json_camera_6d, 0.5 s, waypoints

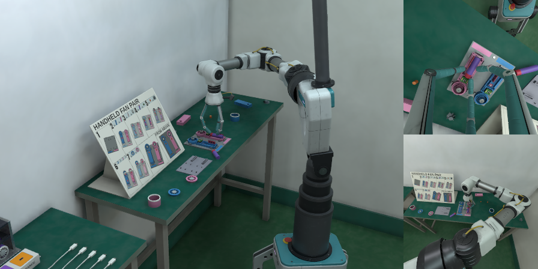R 61 -15 2418, 2 90 43, -47 39 -79, 32, tips 0 -23 200, 19 11 199, -19 11 199. Base. Camera 1097, 0 -90 -44
{"arm": {"position": [0.061, -0.015, 2.418], "rotation": [0.881, 0.189, -0.435, -0.473, 0.391, -0.789], "gripper": 0.032, "thumb": [0.000, -0.023, 0.200], "index": [0.019, 0.011, 0.199], "middle": [-0.019, 0.011, 0.199]}, "base": [0.000, 0.000, 0.000]}

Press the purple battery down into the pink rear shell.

{"arm": {"position": [0.074, -0.012, 2.425], "rotation": [0.881, 0.202, -0.428, -0.473, 0.390, -0.790], "gripper": 0.032, "thumb": [0.000, -0.023, 0.200], "index": [0.019, 0.011, 0.199], "middle": [-0.019, 0.011, 0.199]}, "base": [0.000, 0.000, 0.000]}
